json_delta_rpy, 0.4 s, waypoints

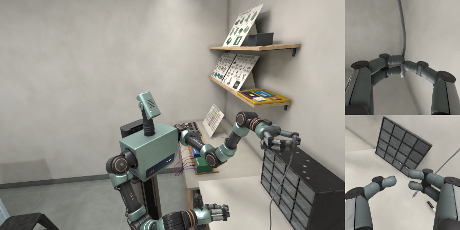R 569 -35 1153, 34 92 -19, 85 -22 48, 20, tips 0 -19 130, 12 18 130, -12 18 130. L 755 61 1474, 87 -49 -2, 49 87 5, 3, tips 0 12 130, 12 -7 130, -12 -9 131. Base. Camera 856 -550 1800, -68 64 -35, 70 71 -8

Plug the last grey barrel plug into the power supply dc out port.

{"right": {"position": {"x": 7.0, "y": 2.5, "z": 5.5}, "rotation": {"roll": 0.8, "pitch": 1.2, "yaw": -1.2}, "thumb": {"thumb_x": 0.0, "thumb_y": 0.7, "thumb_z": 0.0}, "index": {"index_x": 0.0, "index_y": 0.1, "index_z": 0.2}, "middle": {"middle_x": 0.0, "middle_y": 1.4, "middle_z": 0.3}}, "left": {"position": {"x": 17.8, "y": -43.8, "z": 3.7}, "rotation": {"roll": -2.1, "pitch": 1.0, "yaw": -9.5}, "grip": 0.01, "thumb": {"thumb_x": 0.0, "thumb_y": -11.3, "thumb_z": -7.2}, "index": {"index_x": 0.0, "index_y": 7.4, "index_z": -4.7}, "middle": {"middle_x": 0.0, "middle_y": 10.9, "middle_z": -6.0}}, "base": {"forward": 0.0, "left": 0.1, "turn_left": 0.0}}
